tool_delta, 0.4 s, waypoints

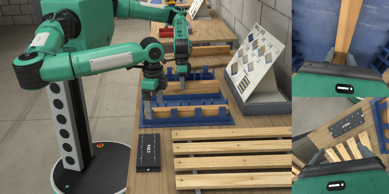R -1 515 948, 0 100 0, 33 0 94, 110. L 146 671 1459, 0 100 0, 2 0 100, 38. Base. Camera 749, -3 45 89, 100 6 0

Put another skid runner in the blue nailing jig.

R500500500500500500500 L501499524500500500462 B500500500
